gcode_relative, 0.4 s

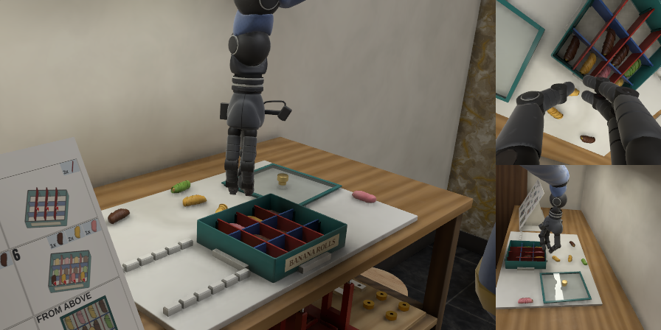R 723 -93 95, -8 8 -99, -57 81 12, 13, tips 0 -18 177, 15 17 178, -15 17 178. Base. Camera -30 718 533, 63 -69 -34, -72 -69 5

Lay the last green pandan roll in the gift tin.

G91 G1 X97.2 Y-4.6 Z-0.7 A0.8 B0.4 C32.5 S11.9
